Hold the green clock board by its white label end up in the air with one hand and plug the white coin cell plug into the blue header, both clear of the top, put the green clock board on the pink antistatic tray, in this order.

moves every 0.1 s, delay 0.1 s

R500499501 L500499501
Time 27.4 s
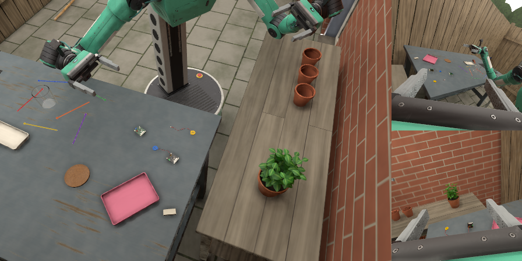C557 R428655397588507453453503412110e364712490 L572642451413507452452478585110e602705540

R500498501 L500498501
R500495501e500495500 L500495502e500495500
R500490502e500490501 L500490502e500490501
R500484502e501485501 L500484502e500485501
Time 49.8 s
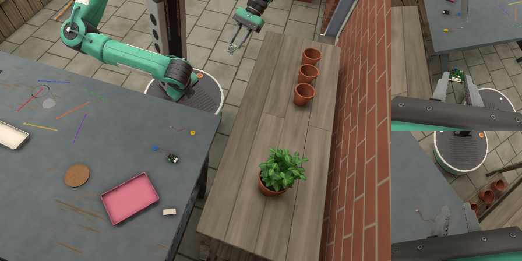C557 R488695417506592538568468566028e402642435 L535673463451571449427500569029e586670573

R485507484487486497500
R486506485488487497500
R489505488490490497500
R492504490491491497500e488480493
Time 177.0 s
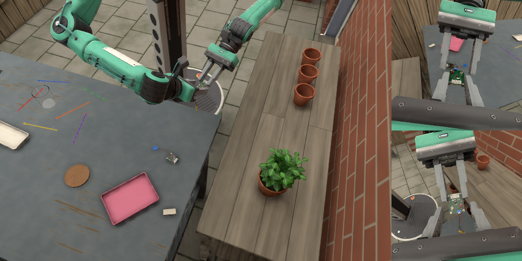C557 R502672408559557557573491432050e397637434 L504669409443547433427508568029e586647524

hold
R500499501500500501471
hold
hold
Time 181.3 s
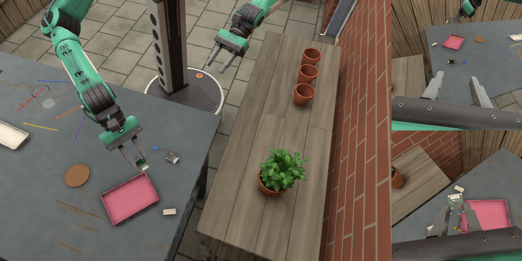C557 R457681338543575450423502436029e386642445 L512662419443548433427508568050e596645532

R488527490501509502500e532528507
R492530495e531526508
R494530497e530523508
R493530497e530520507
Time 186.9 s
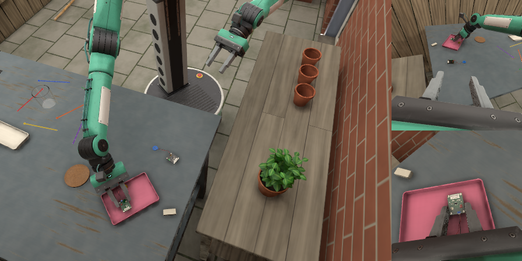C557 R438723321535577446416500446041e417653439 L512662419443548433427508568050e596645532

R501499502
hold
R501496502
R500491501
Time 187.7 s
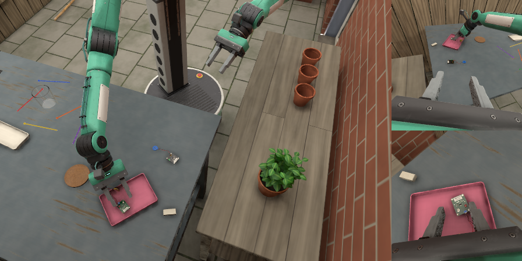C557 R438717321535577446416500446046e414655442 L512662419443548433427508568050e596645532

R491461516
R490460517
R491464515
R493472513e481498508
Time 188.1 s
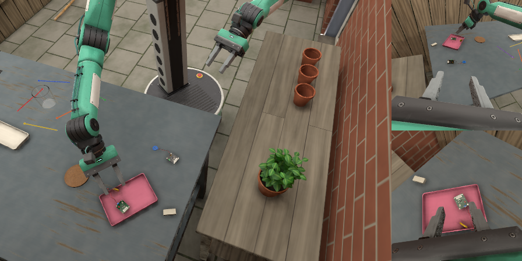C557 R434702327534577446416500446046e403657449 L512662419443548433427508568050e596645532

R496482508
R498492504
R500497501
hold
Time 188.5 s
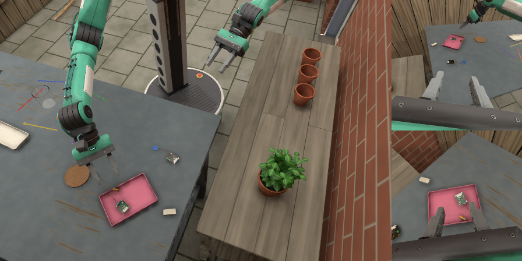C557 R432695330535577446416500446046e398657451 L512662419443548433427508568050e596645532

hold
hold
hold
hold
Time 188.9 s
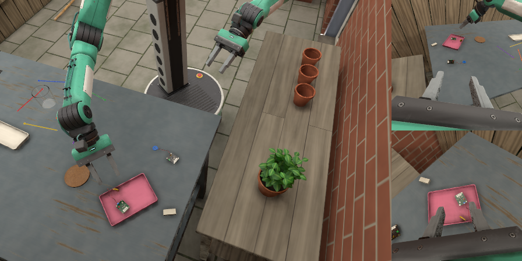C557 R432695330535577446416500446046e398657451 L512662419443548433427508568050e596645532

hold
hold
hold
hold
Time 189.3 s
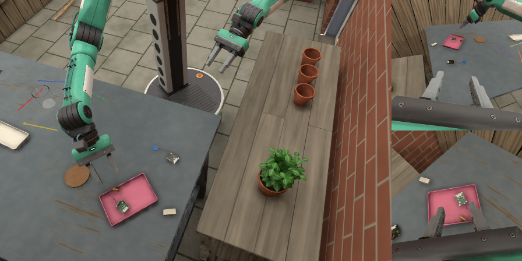C557 R432695330535577446416500446046e398657451 L512662419443548433427508568050e596645532

done
